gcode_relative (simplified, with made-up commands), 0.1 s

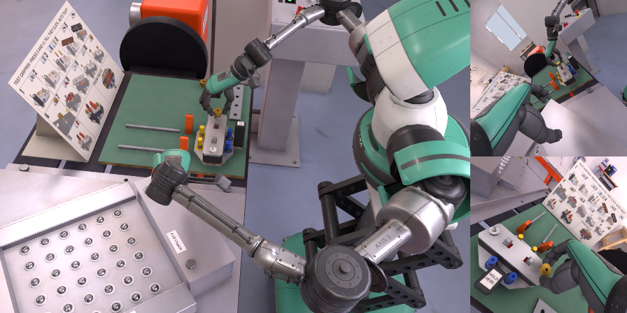R 492 -244 89, 0 0 -100, 100 9 0, 25, tips 15 26 125, 24 64 126, 7 68 125, -10 40 66, -21 39 59. L 561 116 178, 1 -21 -98, -4 98 -21, 67, tips 15 -6 125, 24 -88 126, 6 -88 125, -10 -40 66, -21 -39 59. Base. Camera 480 752 951, -4 -68 -73, -100 -2 7

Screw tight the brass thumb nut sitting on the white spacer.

T1 G91 G1 X0.0 Y0.0 Z0.0 A0.0 B0.0 C0.0 S0.0
T1 M100 (thumb) 0.8 9.8 -2.8
T1 M100 (index) -0.2 -4.1 -1.0
T1 M100 (middle) 0.0 -4.6 -0.8
T1 M100 (ring) 0.0 0.1 -1.8
T1 M100 (little) -0.3 -0.1 -3.1
T2 G91 G1 X0.0 Y0.0 Z0.0 A0.0 B0.0 C0.0 S67.6
